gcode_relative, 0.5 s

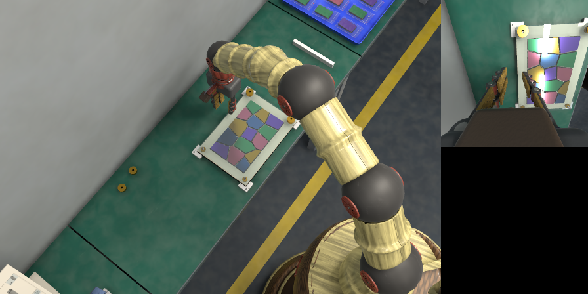R 585 -367 72, 0 0 -100, -97 26 0, 37. Base. Camera 261 308 1520, 18 -34 -92, -92 -40 -3

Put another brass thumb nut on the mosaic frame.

G91 G1 X68.5 Y126.1 Z0.3 A0.2 B-0.3 C50.9 S37.0
